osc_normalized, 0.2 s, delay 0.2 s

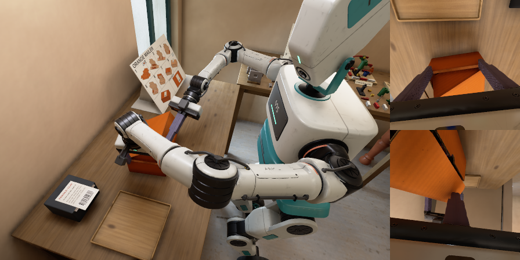R 497 19 950, 33 80 -50, -92 38 1, 0. L 575 101 888, 0 -21 -98, 100 -1 0, 116. Base. Camera 365 549 1547, 5 -71 -71, -99 -12 6

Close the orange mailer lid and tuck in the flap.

[-0.032, -0.006, -0.121, -0.063, -0.165, 0.098, 1.00, 0.000, 0.000, 0.000, 0.000, 0.000, 0.000, -0.82, 0.000, 0.000, 0.000]
